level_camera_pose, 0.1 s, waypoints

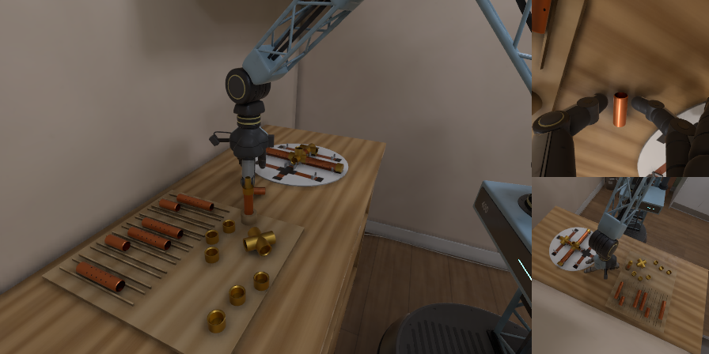R -42 410 720, -1 100 0, 3 0 100, 33, tips 0 -30 176, 30 122 159, 0 26 177, -30 120 161. Base. Camera 437, 0 47 88, 100 -1 0
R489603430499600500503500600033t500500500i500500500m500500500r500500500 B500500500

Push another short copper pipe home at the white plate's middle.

R490603430499600501503500600030t500502500i500502498m500497500r500505496 B501500500
